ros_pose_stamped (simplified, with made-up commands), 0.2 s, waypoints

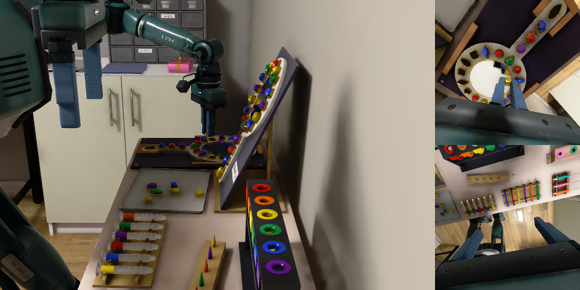R 301 -294 1122, 0 0 -100, 0 -100 0, 110. L 446 371 856, 0 -1 -100, -49 87 -1, 13. Base. Camera 458 -885 1290, 1 94 -35, 100 -1 1
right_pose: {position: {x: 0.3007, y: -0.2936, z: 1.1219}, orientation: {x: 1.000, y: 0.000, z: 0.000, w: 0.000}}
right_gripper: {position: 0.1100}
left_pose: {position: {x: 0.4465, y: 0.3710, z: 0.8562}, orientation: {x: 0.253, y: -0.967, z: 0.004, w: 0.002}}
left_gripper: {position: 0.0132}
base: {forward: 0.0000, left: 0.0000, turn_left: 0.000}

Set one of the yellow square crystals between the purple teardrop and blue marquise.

right_pose: {position: {x: 0.3006, y: -0.2936, z: 1.1217}, orientation: {x: 1.000, y: 0.000, z: 0.000, w: 0.000}}
left_pose: {position: {x: 0.4552, y: 0.4033, z: 0.8512}, orientation: {x: 0.211, y: -0.978, z: 0.000, w: 0.002}}
left_gripper: {position: 0.0000}
